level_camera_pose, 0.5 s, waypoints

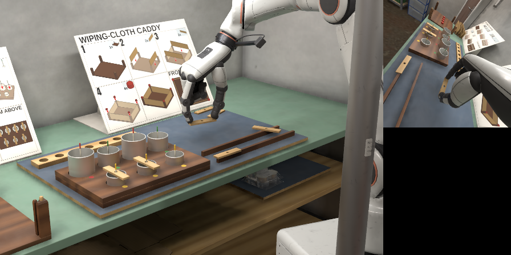R 28 532 1588, 1 100 0, -90 0 -43, 32, tips 21 33 176, 21 109 178, 9 63 92, -14 60 82, -31 59 74. Base. Camera 1413, 0 34 94, 100 1 0
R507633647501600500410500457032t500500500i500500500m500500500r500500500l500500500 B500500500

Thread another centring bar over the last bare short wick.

R503629633500600500400500492017t500504499i500496500r500501499l501500500
